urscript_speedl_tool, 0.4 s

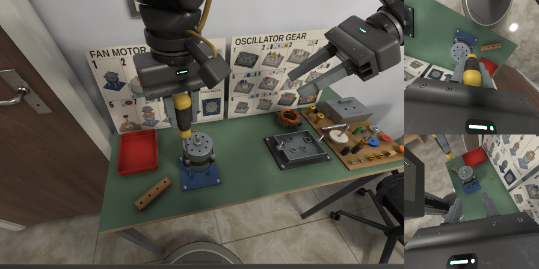R 195 192 298, -71 71 0, 1 0 100, 46. L -36 226 231, 0 100 0, -92 0 -38, 29. Base. Head 0 50. Camera 509, 0 77 64, 100 0 0

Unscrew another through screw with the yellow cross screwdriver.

speedl(in_tool([0.000, 0.000, 0.000, 0.00, 0.00, 0.00]), a=5) # right
rq_move(149) # right
speedl(in_tool([0.000, 0.000, 0.006, -0.01, 0.00, 0.36]), a=5) # left
rq_move(254) # left
set_base([0.000, 0.000, 0.000])
set_head([0.00, 0.00])
